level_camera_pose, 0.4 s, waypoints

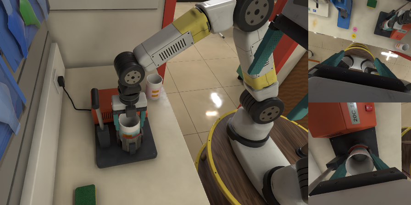R -42 599 432, 0 100 0, 97 0 24, 80. L 244 228 263, 0 100 0, -24 0 97, 110. Camera 739, 6 73 68, 100 -9 0
R490650358500600500597500524080 L561557316500600500476500597110

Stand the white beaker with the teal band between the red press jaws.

R490658358500600500597500524096
